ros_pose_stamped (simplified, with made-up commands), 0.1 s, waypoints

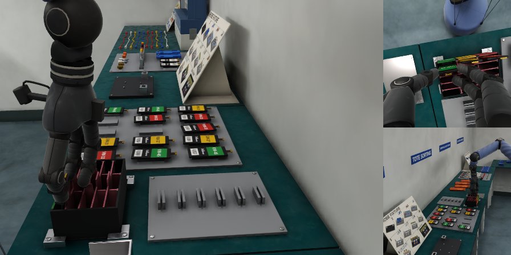R 488 -436 93, -14 6 -99, 40 91 0, 35, tips 0 -30 176, 15 32 178, -15 23 177. Camera 535 -1006 416, 25 89 -39, 96 -27 0
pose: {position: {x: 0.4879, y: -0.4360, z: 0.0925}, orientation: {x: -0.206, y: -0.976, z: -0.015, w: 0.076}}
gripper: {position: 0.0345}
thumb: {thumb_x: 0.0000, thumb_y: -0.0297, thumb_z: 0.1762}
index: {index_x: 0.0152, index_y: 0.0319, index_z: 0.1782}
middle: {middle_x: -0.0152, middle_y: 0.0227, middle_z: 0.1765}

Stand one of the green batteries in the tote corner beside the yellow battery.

pose: {position: {x: 0.4874, y: -0.4361, z: 0.0916}, orientation: {x: -0.205, y: -0.976, z: -0.015, w: 0.076}}
gripper: {position: 0.0378}
thumb: {thumb_x: 0.0000, thumb_y: -0.0319, thumb_z: 0.1764}
index: {index_x: 0.0152, index_y: 0.0343, index_z: 0.1783}
middle: {middle_x: -0.0152, middle_y: 0.0247, middle_z: 0.1765}
